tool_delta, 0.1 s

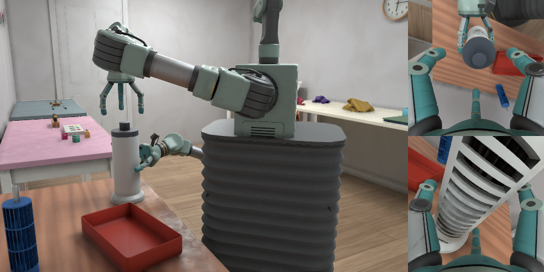R -284 361 1155, -69 13 -71, -72 0 70, 142, tips 0 -82 147, 71 41 147, -71 41 147. L -278 160 1142, 0 100 0, 97 0 -24, 120, tips 0 68 147, 59 -34 147, -59 -34 147. Base. Camera 1224, 0 22 98, 100 0 0

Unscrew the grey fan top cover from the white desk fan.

R500500504500500500500 L500500500500500500501t500500500i500500500m500500500 B500500500
